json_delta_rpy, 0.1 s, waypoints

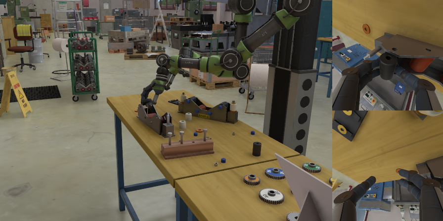R 481 -370 149, 44 -26 -86, 34 94 -11, 50, tips 0 -34 146, 12 33 147, -12 32 146. L 649 -206 109, 45 -41 -79, -9 86 -50, 26, tips 0 22 145, 12 -22 146, -12 -21 146. Base. Camera 1155 1409 595, -34 -89 -30, -93 36 0

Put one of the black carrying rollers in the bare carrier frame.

{"right": {"position": {"x": 0.7, "y": -0.4, "z": 0.0}, "rotation": {"roll": -0.4, "pitch": 0.3, "yaw": 0.7}, "thumb": {"thumb_x": 0.0, "thumb_y": -0.1, "thumb_z": 0.0}, "index": {"index_x": 0.0, "index_y": 0.5, "index_z": 0.0}, "middle": {"middle_x": 0.0, "middle_y": 0.3, "middle_z": 0.0}}, "left": {"position": {"x": 0.2, "y": -0.5, "z": -11.1}, "rotation": {"roll": -0.4, "pitch": 0.6, "yaw": -0.4}, "grip": 0.09, "thumb": {"thumb_x": 0.0, "thumb_y": -18.7, "thumb_z": -6.4}, "index": {"index_x": 0.0, "index_y": 18.3, "index_z": -6.6}, "middle": {"middle_x": 0.0, "middle_y": 15.0, "middle_z": -5.2}}, "base": {"forward": -0.4, "left": -0.6, "turn_left": 0.0}}
